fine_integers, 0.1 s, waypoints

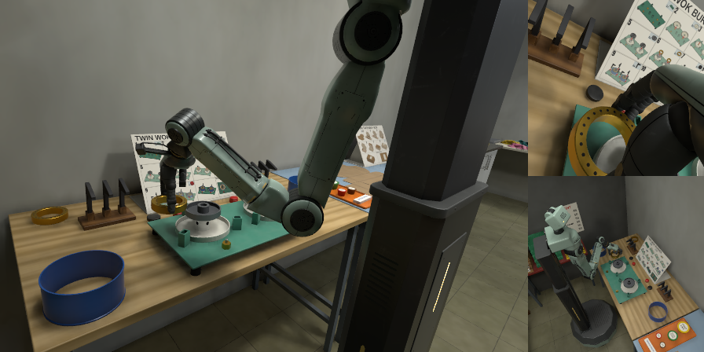R 465 238 153, 0 1 -100, 94 -33 0, 93, tips 20 2 149, 31 115 152, 8 113 150, -13 51 67. Base. Camera -293 589 503, 70 -65 -30, -66 -75 10
46488,23830,15324,-25555,-18116,-86,9273,1987,208,14916,3059,11474,15188,824,11308,14974,-1342,5088,6742,0,0,0

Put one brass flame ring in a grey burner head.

45532,16682,17324,-25785,-18086,-5,7839,1992,1930,14932,3040,11142,15249,826,9837,14889,-1340,5105,6701,39,0,-2
